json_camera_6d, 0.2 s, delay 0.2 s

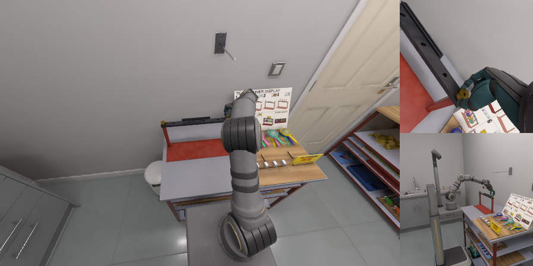R 163 -95 780, 0 68 73, -33 -69 64, 10, tips 8 21 105, 17 52 105, 5 36 61. Base. Head -8 47. Camera 1554, 0 -68 -73
{"arm": {"position": [0.163, -0.095, 0.780], "rotation": [-0.944, 0.241, -0.226, -0.330, -0.693, 0.640], "gripper": 0.010, "thumb": [0.008, 0.021, 0.105], "index": [0.017, 0.052, 0.105], "middle": [0.005, 0.036, 0.061]}, "base": [0.000, 0.000, 0.000], "head": [-0.139, 0.821]}

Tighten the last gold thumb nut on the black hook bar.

{"arm": {"position": [0.163, -0.095, 0.780], "rotation": [-0.944, 0.241, -0.225, -0.330, -0.693, 0.641], "gripper": 0.015, "thumb": [0.013, 0.018, 0.104], "index": [0.013, 0.058, 0.105], "middle": [0.005, 0.036, 0.061]}, "base": [0.000, 0.000, 0.000], "head": [-0.140, 0.821]}
